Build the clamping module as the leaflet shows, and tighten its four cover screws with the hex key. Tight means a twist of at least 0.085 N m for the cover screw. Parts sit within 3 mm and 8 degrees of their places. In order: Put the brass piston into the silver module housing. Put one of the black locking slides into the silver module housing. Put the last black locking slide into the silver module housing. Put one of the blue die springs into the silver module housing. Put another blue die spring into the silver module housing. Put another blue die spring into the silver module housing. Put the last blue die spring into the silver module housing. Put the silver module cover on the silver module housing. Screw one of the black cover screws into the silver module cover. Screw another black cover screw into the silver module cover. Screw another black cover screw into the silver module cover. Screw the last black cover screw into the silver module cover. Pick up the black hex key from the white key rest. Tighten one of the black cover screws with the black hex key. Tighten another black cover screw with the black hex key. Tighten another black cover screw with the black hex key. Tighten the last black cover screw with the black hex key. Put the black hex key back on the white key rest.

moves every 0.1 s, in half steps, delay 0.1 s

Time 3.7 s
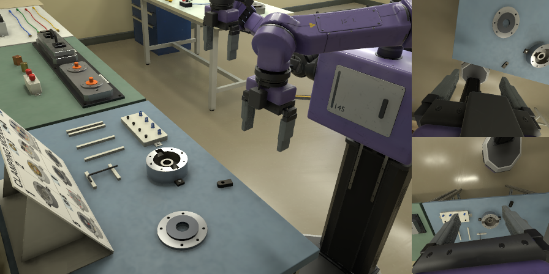C532 R509592512500600500564500423094e529580582 L531606419500600500436500577094e615546421

hold
B503500495
B512500484
B525499467
R494502499 B537498450
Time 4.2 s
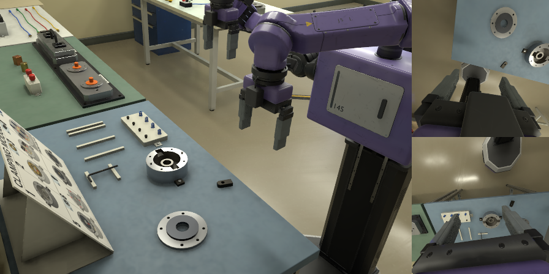C532 R509592513500600500563500422094e529580582 L530606420500600500437500578094e613546420

R490504500 L490506500 B547497437
L491504502 B554497430
B557496425
B556496424
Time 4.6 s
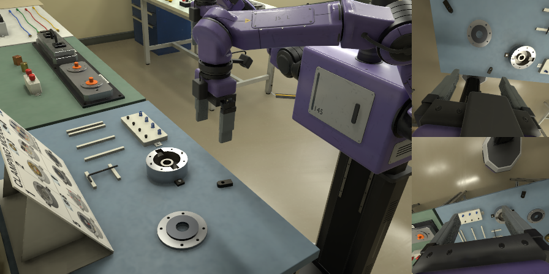C532 R496592524500600500547500412094e529580588 L499607428500600500453500588094e586546415

B553496429
L502498502 B546497440
B537498452
R504498499 B525499468
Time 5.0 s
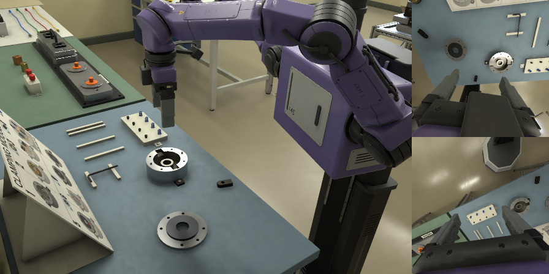C532 R486593539500600500530500404094e532580595 L471607444500600500471500596094e553546414

L507496497 B512499485
R507496495 L507496495
hold
hold
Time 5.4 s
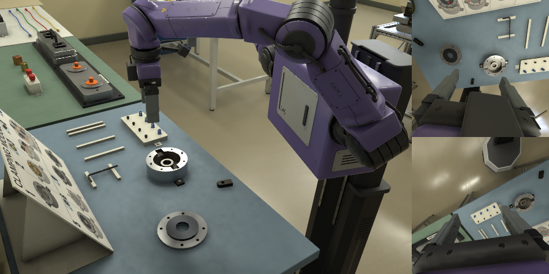C532 R485592541500600500526500403094e532580596 L466606447500600500474500597094e543546414

hold
hold
L496508483500500500460 B500500500
L497516460500500500460
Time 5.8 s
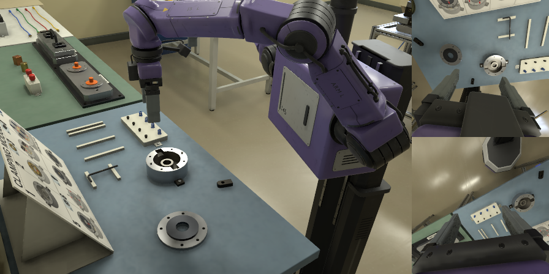C532 R485592541500600500526500403094e532580596 L466606447500600500474500597094e543546414

L491534424500500500460
L485550394500500500460
L480562370500500500466
L481566360
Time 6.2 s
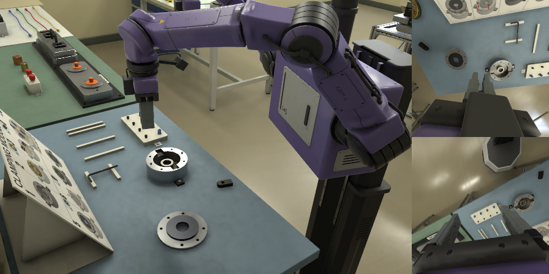C532 R485592541500600500526500403094e532580596 L465612435500600500474500597002e543547409

L482566356
L482566356e488530426
L480566356e486538427
L477566357e485544431
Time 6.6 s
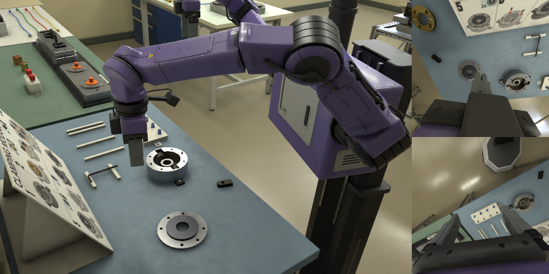C532 R485592541500600500526500403094e532580596 L461623411500600500474500597002e542550397

L477566357e484546437
L479566358e483552441
L482566356
L480566356
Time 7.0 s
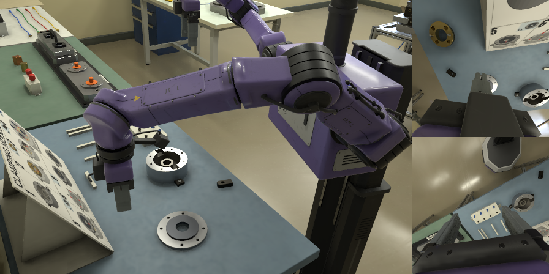C532 R485592541500600500526500403094e532580596 L458634388500600500474500597002e539558386

L479566358
L479568358
L480570362
L480570372
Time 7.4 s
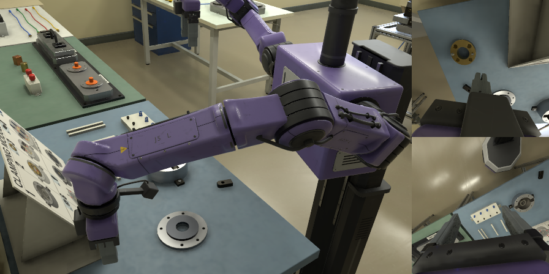C532 R485592541500600500526500403094e532580596 L455645364501600500474500597002e535569378

L486566409
L492558447
L496538481
L497518495
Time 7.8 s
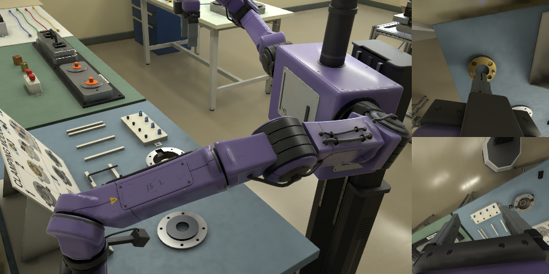C532 R485592541500600500526500403094e532580596 L453657349501600501474500597002e531584375

hold
hold
hold
L498504508
L499510514
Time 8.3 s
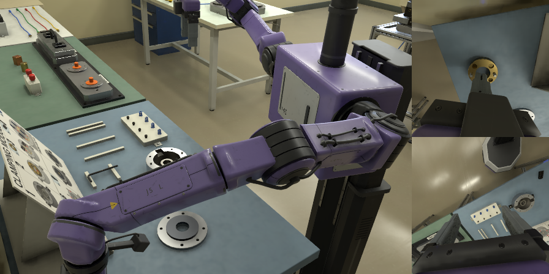C532 R485592541500600500526500403094e532580596 L452658349500600500474500597002e530586375

L498528516
L500540508
L500544502
L500534500
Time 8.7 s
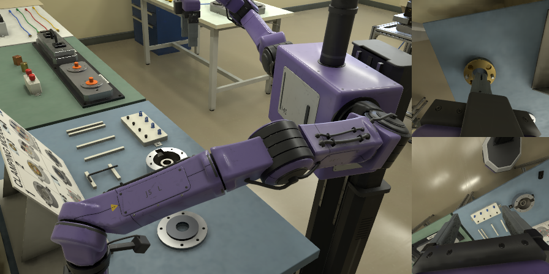C532 R485592541500600500526500403094e532580596 L452662351500600500474500597002e530586375

L500520500
hold
hold
hold
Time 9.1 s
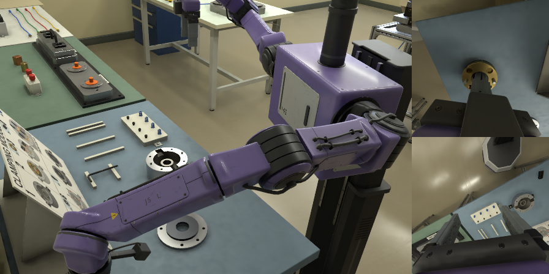C532 R485592541500600500526500403094e532580596 L452666351500600500474500597002e529588375

hold
L500500500500500500528
L500498500
hold
L500494500
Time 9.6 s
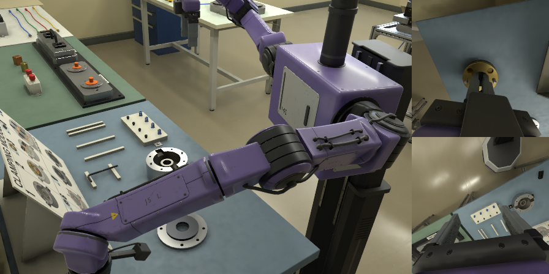C532 R485592541500600500526500403094e532580596 L452666351500600500474500597010e529588375

L500480500
L500458502
L502426519500498500500
L509406543500496500500
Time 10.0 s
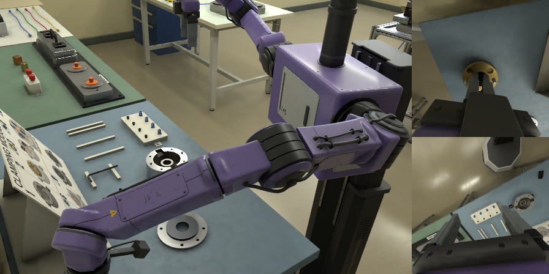C532 R485592541500600500526500403094e532580596 L452664351500600500474500597011e530587375

L515420586e527412508
L522450620500496500500e529412517
L524478645500496500500e522422528
L526490654500496500500
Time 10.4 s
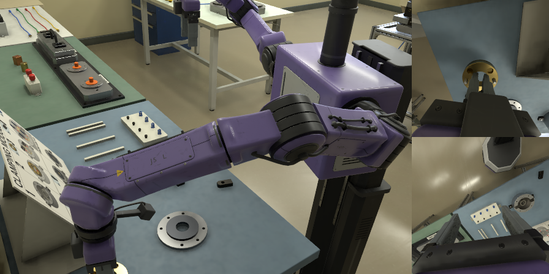C532 R485592541500600500526500403094e532580596 L454652365500600500472500596011e533575377

L526492656500496500500
L528492656500496500500
L528492656500496500500
L526492654500496500500
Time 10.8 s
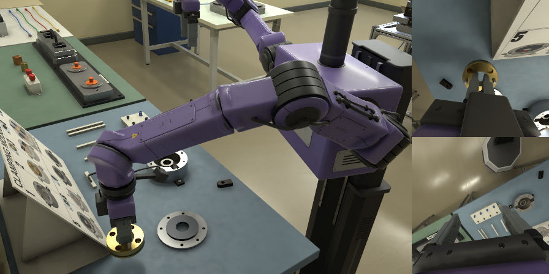C532 R485592541500600500526500403094e532580596 L458651390500600499470500595011e535564384

L526494654502494498500e497470565
L526494654e497476567
L528494654502496498500e496480571
L526492654500496500500e497482577
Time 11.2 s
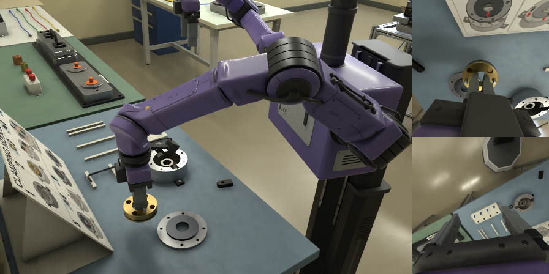C532 R485592541500600500526500403094e532580596 L462651415500600500467500594011e535558396

L526492654
L526492654500496500500
L526494654500496500500
L527494652e499506584
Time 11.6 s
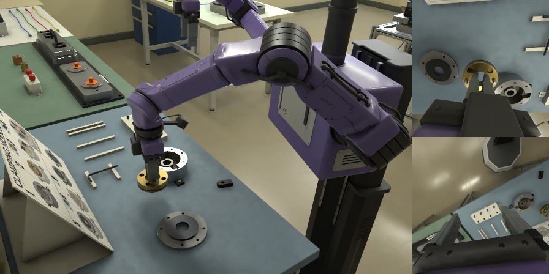C532 R485592541500600500526500403094e532580596 L466651441500600500465500594011e534556409

L527494650500496500500e493516566
L526496639502496500500e484528544
L519504607e478532524
L511514568e478532507
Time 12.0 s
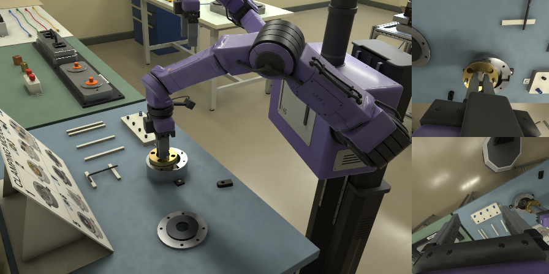C532 R485592541500600500526500403094e532580596 L470650465500600499463501593011e533558422

L505514532e485522501
Le493512496
hold
hold
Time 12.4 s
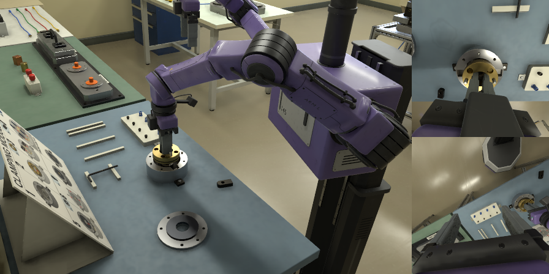C532 R485592541500600500526500403094e532580596 L471653472500600500462500593011e530562423

hold
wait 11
L500498498
L500502498500498500500e495504493
L500506498e490510490
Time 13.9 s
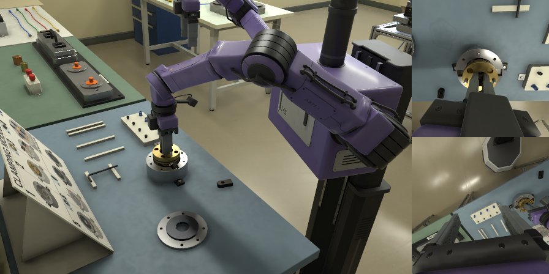C532 R485592541500600500526500403094e532580596 L471653472500600500462500593012e530563423

L500508498e489512487
L500510498e492510490
L500510498e495508495
L502510500e496506499
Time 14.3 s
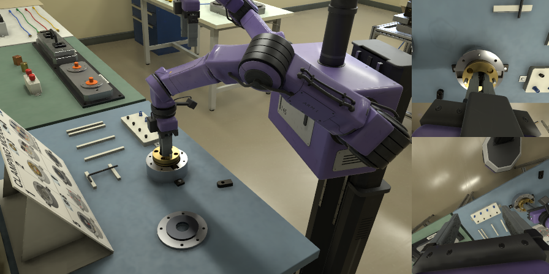C532 R485592541500600500526500403094e532580596 L471655471500600500462500592012e528564421

L502514500
L502518500
L498500500500500500500
L500500500
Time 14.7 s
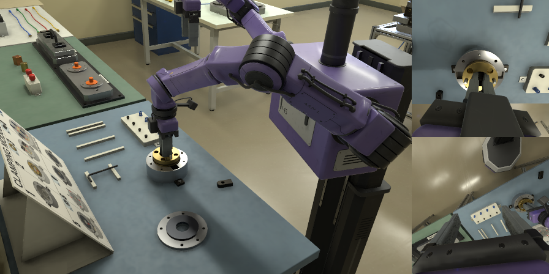C532 R486592541500600500526500403094e532580596 L471655471499600500461499592012e528565421

hold
hold
hold
hold
hold
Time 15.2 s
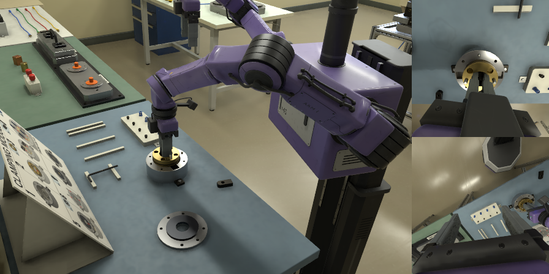C532 R485592541500600500526500403094e532580596 L471655471499600500461499592012e528564421

hold
L504502499498500498500
L504504499499500496500
L508504500
hold
L510504500
hold
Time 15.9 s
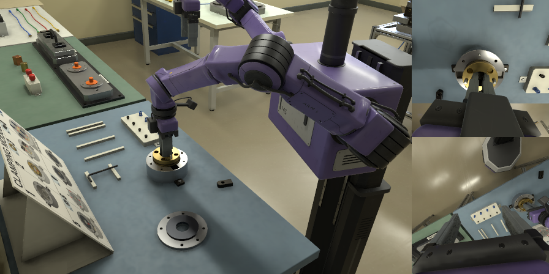C532 R485592541500600500526500403094e532580596 L471655471500600500461500592012e528564421

L504502501
hold
hold
hold
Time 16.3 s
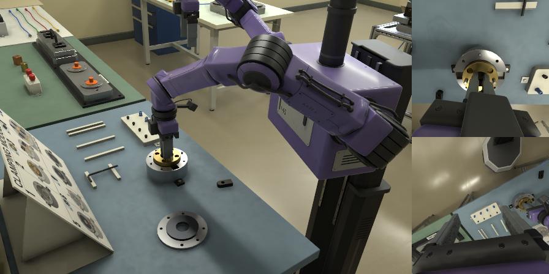C532 R485592541500600500526500403094e532580596 L472657471501600500461501592012e528565421

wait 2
L502494500
L500496500
L500502500
L500506498
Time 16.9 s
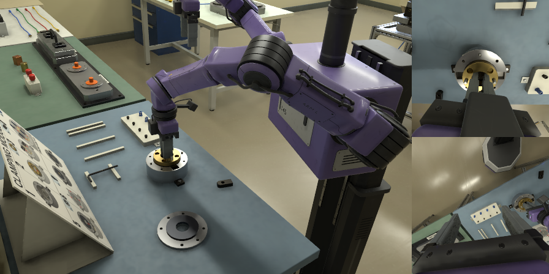C532 R485592541500600500526500403094e532580596 L472657471501600500461501592012e528565421

L500510498
L500510498
L500510500
L502510500
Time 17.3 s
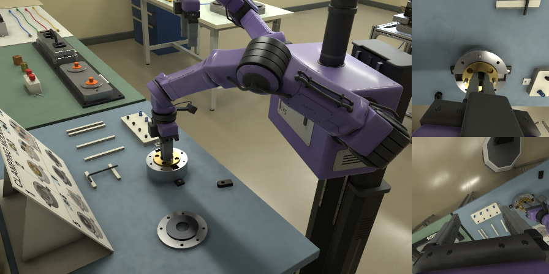C532 R485592541500600500526500403094e532580596 L472659471501600500462501592012e527566421

L502510500
L502510500
L500508500
L500506500
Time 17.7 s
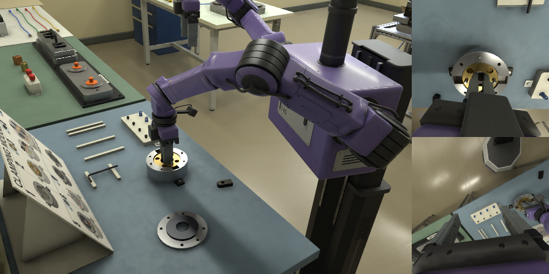C532 R485592541500600500526500403094e532580596 L472661471501600500461501592012e527567422

hold
hold
hold
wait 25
L502498500500500500496
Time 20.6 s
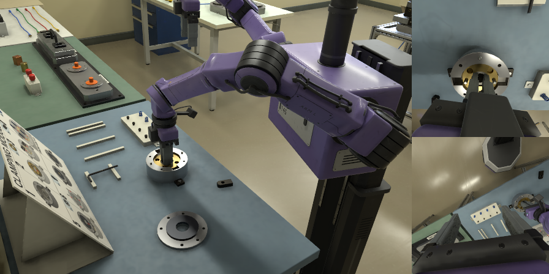C532 R485592541500600500526500403094e532580596 L471662471501600500461501592012e527568422

hold
hold
hold
L500490498500502500500
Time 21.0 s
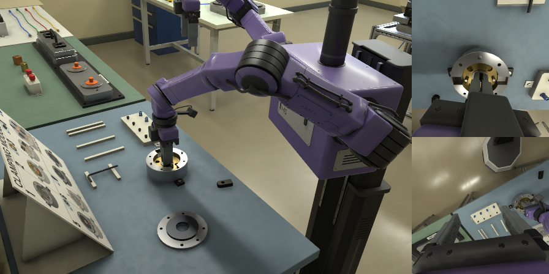C532 R485592541500600500526500403094e532580596 L472662471501600500461500592007e527567422

L500472498
L514450493500504500529
L537434484500506500500e529448470
L571442467500508500500e542432452
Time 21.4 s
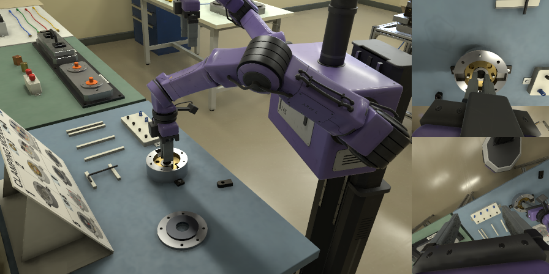C532 R485592541500600500526500403094e532580596 L473657471501600500463500593030e528565421

L603466452498508500500e553424438
L628492441498508498500
L642508434498508498500
L639520437500510498500
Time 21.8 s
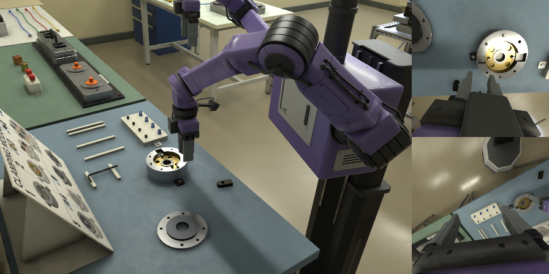C532 R485592541500600500526500403094e532580596 L489652463500600499467501594036e536553413

L628534441
L600546455500506498500e530478476
L562554469e505498495
L530548486e490510506
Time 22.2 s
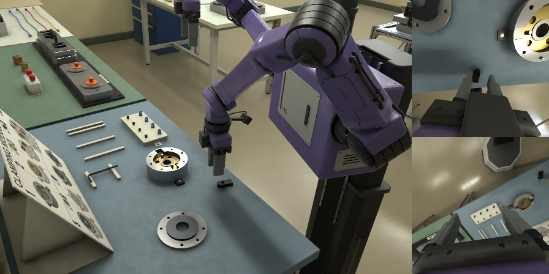C532 R485592541500600500526500403094e532580596 L509657454500600500471500596036e545545406

Le488510508
hold
hold
hold
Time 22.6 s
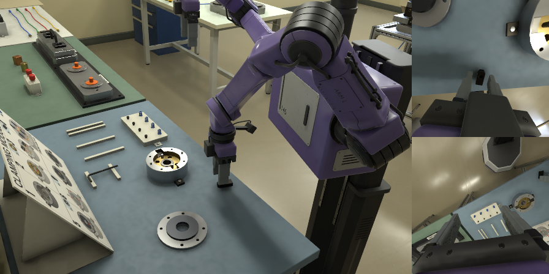C532 R485592541500600500526500403094e532580596 L511662453501600500471501596036e544546406

hold
L496514501500502500500
L493528503
L493540503500502502500
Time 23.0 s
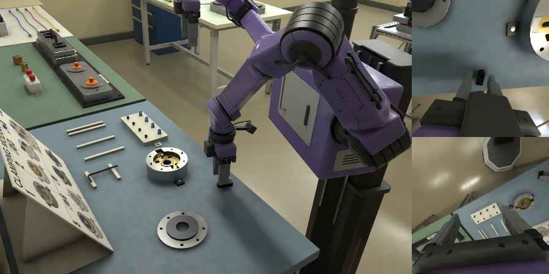C532 R485592541500600500526500403094e532580596 L511663453501600500472501596036e544546406

L498538502
L500526500
hold
hold
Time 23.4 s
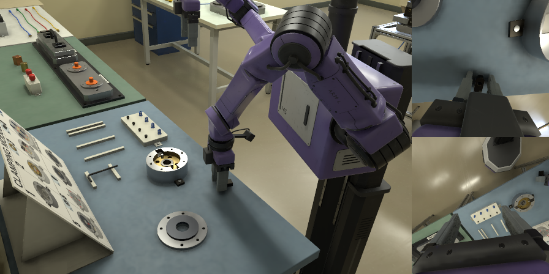C532 R485592541500600500526500403094e532580596 L510669454500600499472501596036e541549410

hold
L500500500500500500464
hold
hold
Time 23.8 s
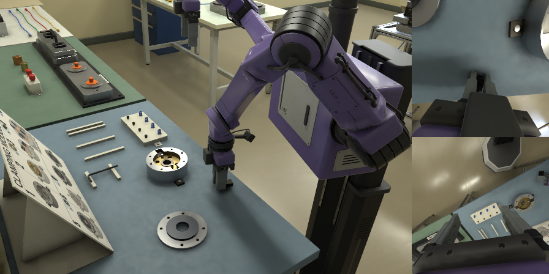C532 R485592541500600500526500403094e532580596 L510669454500600499472501596019e540549410

hold
L500498500500502500500
L500484500500510500500
L498464500500524500500
L491434502500550500500
L480414508500572500500e511502427
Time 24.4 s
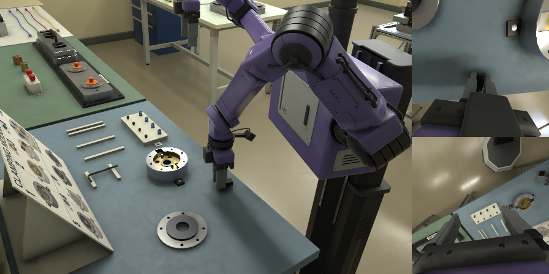C532 R485592541500600500526500403094e532580596 L510667454500600499477501597019e541548409

L446426521500590500500
L410452535500598500500
L379482544500600500500
L365496551500600500500
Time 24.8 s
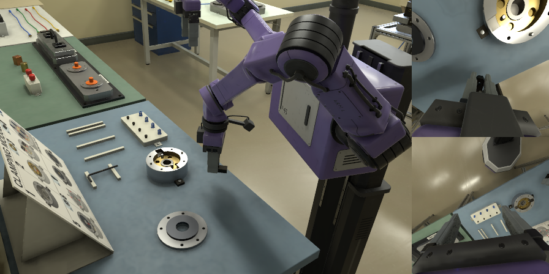C532 R485592541500600500526500403094e532580596 L506656455500600499515501599019e540551399

L367500552500598500500e426596528
L378502548500590502500e434596536
L410510537502568502500
L441520524502544502500
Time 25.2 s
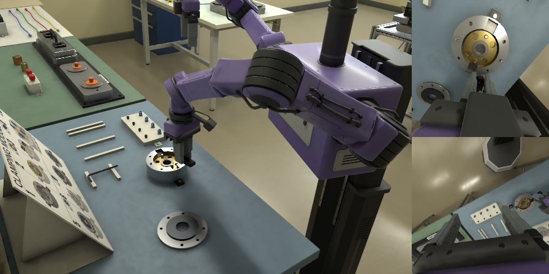C532 R485592541500600500526500403094e532580596 L482654465501600499571500570019e527566403

L473520512
L489512504
hold
hold
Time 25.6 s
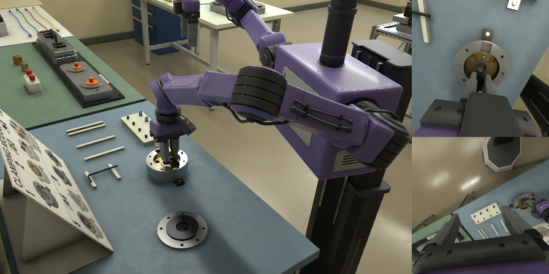C532 R485592541500600500526500403094e532580596 L474657467500600500583500556019e524574406

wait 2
L502502500
L504506501
L504508499
hold
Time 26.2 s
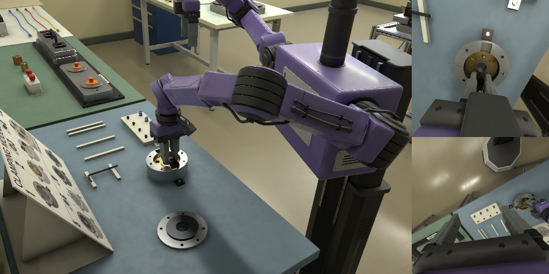C532 R485592541500600500526500403094e532580596 L474658467500600500583500555019e523574406

L498504498
L495502497
hold
L496504499
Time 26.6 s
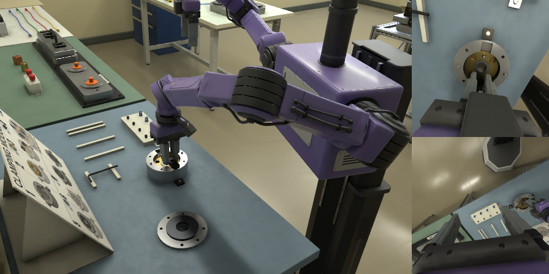C532 R485592541500600500526500403094e532580596 L474658467500600500583500556019e523574406

hold
L500504500
L502506500
L502510500
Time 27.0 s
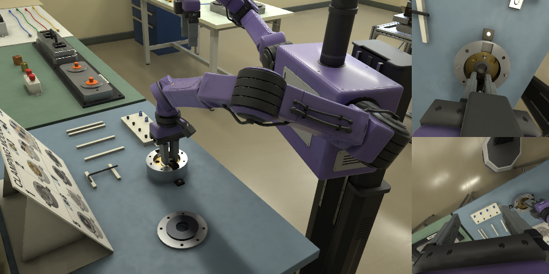C532 R485592541500600500526500403094e532580596 L474659467500600500583500556019e523574406

L502512500
L500514500
L500512500
hold
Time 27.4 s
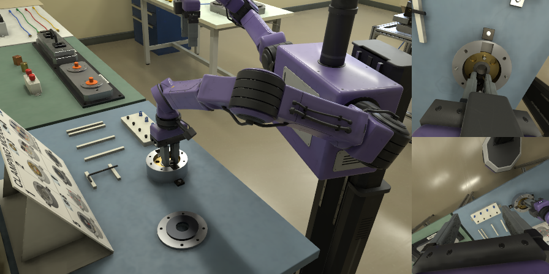C532 R485592541500600500526500403094e532580596 L474661467500600500583500556019e523575406

hold
hold
R489512502500500500460 L500500500500500500514
R477530503500500500460 L500498500500498500508
R455560506500500500460 L500482500500490500500
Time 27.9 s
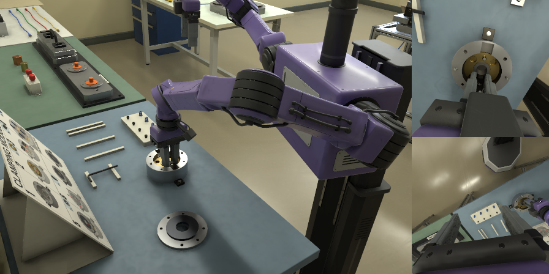C532 R485592541500600500526500403087e532580596 L474661467500600500583500556023e523575406

R436584510500500500468 L501460494500476500509
R421604513 L505442470500450500500
R413612513 L508436436498428500500e538436461
R415614511 L519442391498412500500e548430435
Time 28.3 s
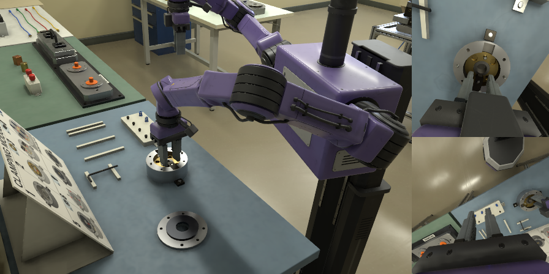C532 R475605543501600500526500403024e529586596 L474658467500600500577500564036e524572406

R414614509 L523472362500406500500e553442420
R409618512 L523496343500406500500e559450413
R407620514 L524506339500406500500e562458416
R408620516 L526506340498406498500e563464422
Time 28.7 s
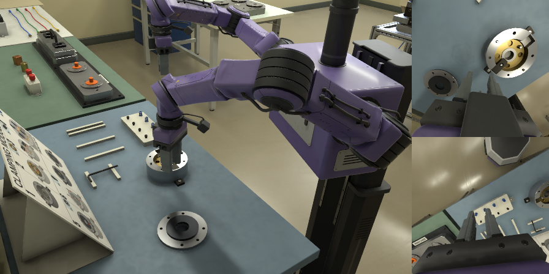C532 R461624544501600500526500403024e524589595 L477651447499600500535500594036e533561394

R411616514 L529504338498406498500e565470429
R417614514 L527504338498406498500e564474435
R426610512 L527506338500406498500
R447594506 L525506337500406498500
